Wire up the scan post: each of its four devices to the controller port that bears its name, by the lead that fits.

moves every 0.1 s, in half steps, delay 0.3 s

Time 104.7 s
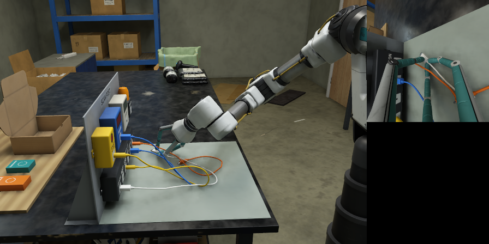C521 R476630515445570545555571456009t500482699i507503699m492503700e577581549

R508422497500494500500
R508394497500486500500i490499497
R508374497500474500500i489498497m511498496
R506366498500464500500
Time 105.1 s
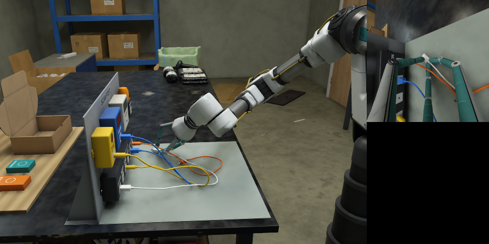C521 R477626515445571544555571456012t500482699i508507701m494506700e577580550

R506366498500458500500
R505370496500456500500
R501376492500454500500
R499382481500454500500
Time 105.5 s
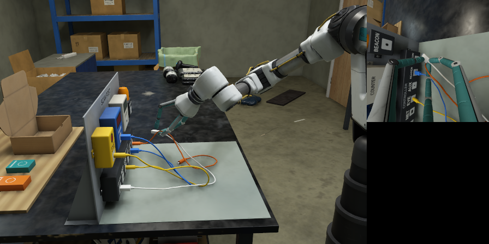C521 R477605514438571535562571466012t500482699i508507701m494506700e577573557

R494402452498452501500
R488430427498454501500
R482488421498460501500
R476538431500466500500
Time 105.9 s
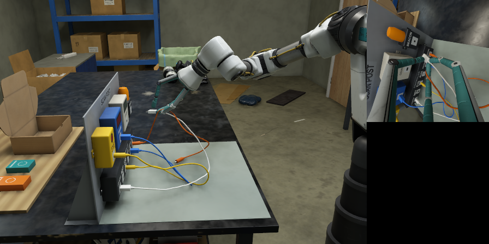C521 R476585512431571517569571484012t500482699i509507701m494506700e579561567

R467556455500478500500
R459540475
R468520491
R485506496
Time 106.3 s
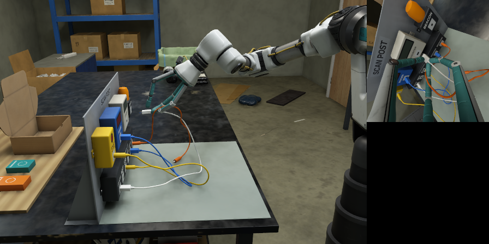C521 R472584498429571500571571501012t500482699i508507701m494506700e577558567

hold
hold
hold
hold
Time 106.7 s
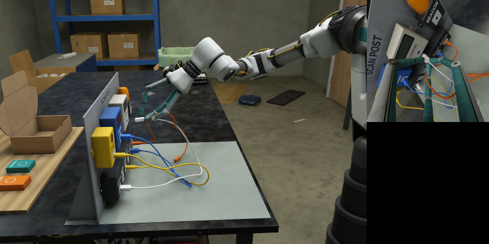C521 R467588496429570498570571502012t500482699i508507701m494506700e575560565

hold
hold
hold
hold
